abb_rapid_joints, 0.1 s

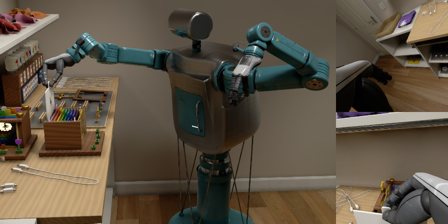R joints 113 15 -77 68 49 -68 108, 761 -46 247, 46 54 -71, 79 -61 5, 0, tips 14 39 123, 24 52 126, 6 53 125. L joints 92 123 -33 130 104 -91 39, 297 469 246, 0 0 -100, -91 -42 0, 96, tips 15 12 123, 21 -106 124, 4 -106 125. Torso joints 178. Base. Camera 1285 1536 638, -53 -80 -30, -84 55 1
T_ROB_R: MoveAbsJ [113.3,15.5,-77.2,67.9,49.0,-68.4,107.9], vmax, fine, tool0;
T_ROB_R: g_MoveTo 0.0;
T_ROB_R: Set_thumb [14.3,39.5,123.5];
T_ROB_R: Set_index [23.6,51.9,125.8];
T_ROB_R: Set_middle [6.5,53.4,125.2];
T_ROB_L: MoveAbsJ [92.1,122.6,-32.6,129.7,103.5,-91.3,39.1], vmax, fine, tool0;
T_ROB_L: g_MoveTo 96.0;
T_ROB_L: Set_thumb [15.2,12.0,123.1];
T_ROB_L: Set_index [21.2,-105.7,124.2];
T_ROB_L: Set_middle [4.1,-106.2,125.3];
Set_torso [178.3];
Set_base [0.0,0.0,0.0];

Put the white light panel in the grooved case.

T_ROB_R: MoveAbsJ [112.2,16.0,-77.5,69.1,47.9,-67.9,109.4], vmax, fine, tool0;
T_ROB_R: Set_thumb [15.7,51.3,119.1];
T_ROB_R: Set_index [22.6,46.2,123.2];
T_ROB_R: Set_middle [5.8,48.7,122.9];
